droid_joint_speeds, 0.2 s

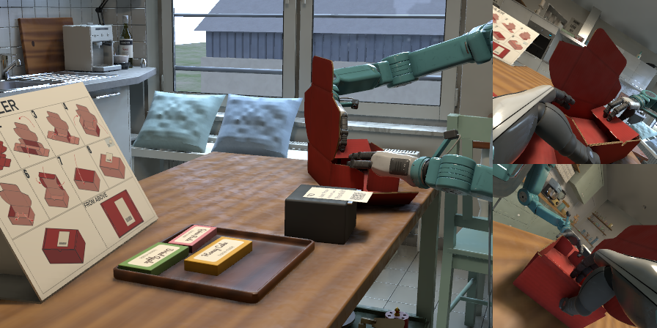R joints 72 40 -72 78 125 -57 -74, 530 -108 913, 4 37 -93, -1 93 37, 43, tips 15 18 124, 21 74 125, 4 77 125. L joints 8 13 -2 107 82 -50 10, 479 92 918, 3 -97 -24, -99 1 -15, 96, tips 15 10 123, 22 -105 124, 3 -105 125. Torso joints 285. Base. Camera 874 1628 1253, -6 -98 -21, -100 7 0

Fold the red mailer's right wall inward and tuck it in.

[0.07, 0.20, -0.22, 0.47, -0.37, 0.46, 0.00, 0.64, 0.001, 0.008, -0.002, 0.000, -0.006, 0.000, 0.000, 0.000, 0.000, 0.00, 0.00, 0.00, -0.01, 0.00, 0.00, -0.01, 0.00, 0.000, 0.000, 0.000, 0.000, 0.000, 0.000, 0.002, 0.002, -0.005, 0.002, 0.000, 0.000, 0.00]
